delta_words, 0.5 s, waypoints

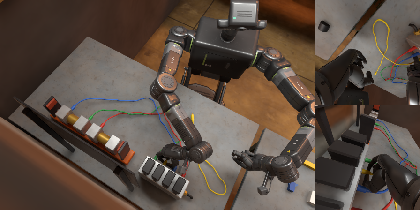R 56 1043 215, -20 93 -31, -79 3 61, 5, tips 17 33 106, 19 60 109, 7 45 62, -10 43 56, -22 42 51. L 332 942 233, -72 35 59, -34 -93 14, 14, tips 17 -26 107, 18 -68 108, 6 -43 74, -10 -41 66, -21 -39 60. Base. Camera 1943, 2 90 44, 100 -2 0

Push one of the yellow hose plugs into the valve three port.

R right 1 up 3 away 1 tipaway 0 open 11t500491501i499506499m500499510r500498508l500498506 L right 0 tipaway 0t500500500m500499499r500500500l500500500
